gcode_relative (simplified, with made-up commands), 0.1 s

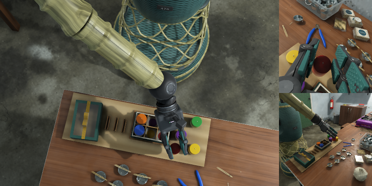R 715 109 119, 72 34 -61, 43 -90 0, 36. Camera 823 3 1236, -24 -4 -97, -16 99 0

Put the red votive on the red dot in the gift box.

G91 G1 X-12.5 Y-12.6 Z-0.7 A0.0 B0.0 C0.0 S31.8
